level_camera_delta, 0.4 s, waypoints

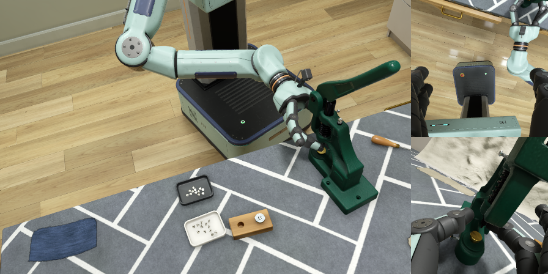R 200 737 566, 43 9 -90, -82 -38 -43, 56, tips 0 -20 177, 15 97 175, -15 21 179. L 259 430 848, 0 100 0, -82 0 -57, 152, tips 0 92 177, 15 -91 178, -15 -91 178. Camera 811, -9 78 62, 99 11 0

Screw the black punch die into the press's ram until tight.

R512500489500499499495t500500500i500499501m500489496 L500500501
